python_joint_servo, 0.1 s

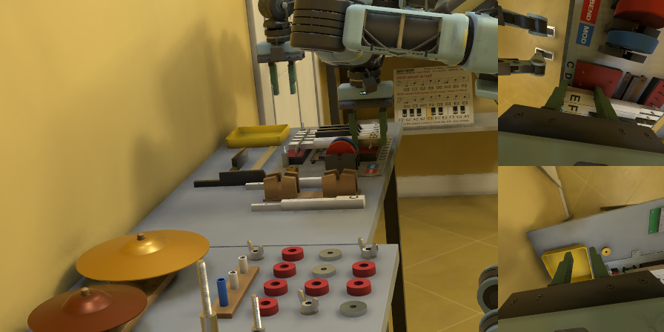R joints 139 38 -104 80 -77 88 -51, 606 -260 106, 1 0 -100, -100 0 -1, 32. L joints 137 16 -103 120 -83 75 12, 370 16 35, 1 0 -100, 100 0 1, 49. Torso joints 316. Base. Camera 146 1732 468, 27 -93 -26, -96 -25 -11
right.servo_j([2.431, 0.665, -1.822, 1.390, -1.340, 1.534, -0.882])
right.gripper.move(0.032)
left.servo_j([2.394, 0.272, -1.804, 2.090, -1.447, 1.315, 0.207])
left.gripper.move(0.049)
torso.move(0.316)
base.move(0.000, 0.000, 0.000)

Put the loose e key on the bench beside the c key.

right.servo_j([2.431, 0.665, -1.822, 1.391, -1.340, 1.534, -0.881])
left.servo_j([2.417, 0.279, -1.774, 2.089, -1.410, 1.338, 0.197])
left.gripper.move(0.040)
